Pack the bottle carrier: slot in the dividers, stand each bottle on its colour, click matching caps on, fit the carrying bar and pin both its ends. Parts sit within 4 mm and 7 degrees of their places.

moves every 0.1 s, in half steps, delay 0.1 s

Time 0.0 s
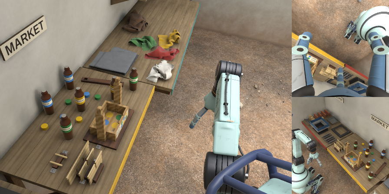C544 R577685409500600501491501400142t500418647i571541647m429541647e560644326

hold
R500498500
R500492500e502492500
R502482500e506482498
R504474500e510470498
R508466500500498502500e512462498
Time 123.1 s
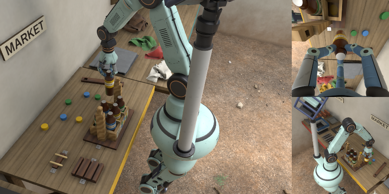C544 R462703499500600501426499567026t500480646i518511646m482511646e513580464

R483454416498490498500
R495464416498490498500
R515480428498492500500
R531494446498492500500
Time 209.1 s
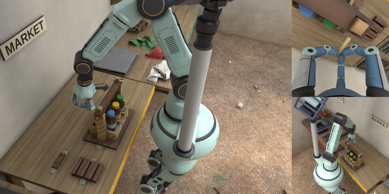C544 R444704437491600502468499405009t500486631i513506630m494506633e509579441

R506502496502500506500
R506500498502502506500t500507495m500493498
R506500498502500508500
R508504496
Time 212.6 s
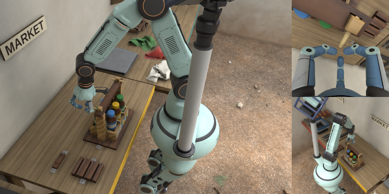C544 R443705435490599503459498409020t500482632i515509632m485509633e508580440

R494502494496512492500
R496504496496512494500
R498504496498512494500
R498502494498510494500
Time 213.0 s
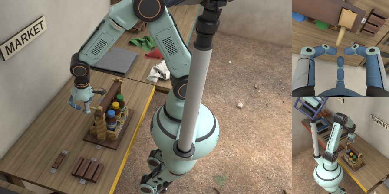C544 R442706434495600501451499413020t500482632i515509632m485509633e505581440

R498502494498510494500
R500504494498510494500
R508502494
R516500494
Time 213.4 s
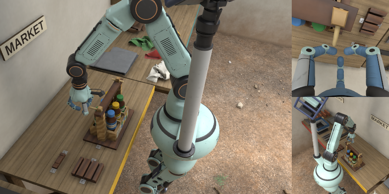C544 R442706433500600500445500417020t500482632i515509632m485509633e503582439

R520500496500500500500
R520500496
R516500494
R514500496
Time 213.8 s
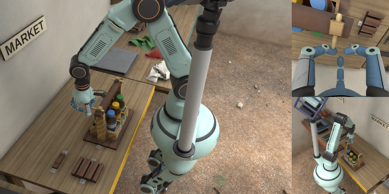C544 R447706432500600500444500417020t500482632i515509632m485509633e506581439

R508500498
hold
hold
R500500500
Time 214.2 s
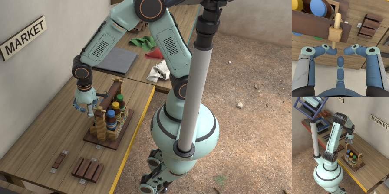C544 R448706431500600500444500417020t500482632i515509632m485509633e506580439

R500498500
R494484502
R486470504t500494500i506503500m495503499
R488452504t500485502i516509505m485509504
R492438502t500482509i521512513m479512513
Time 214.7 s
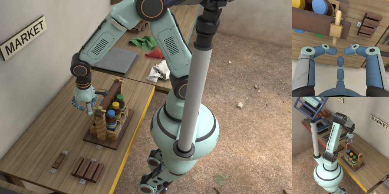C544 R446702432500600500445500417025t500480632i517510632m483510633e509579439

R490426502t500481512
R484418504
R476418508t500493505
R474428508
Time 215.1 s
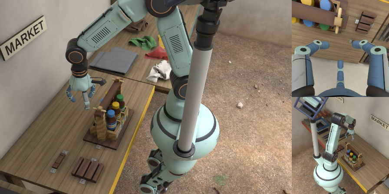C544 R444685432500600500444500417069t500459644i537521645m463522645e517575440

R476446506
R482464504
R490484502
hold
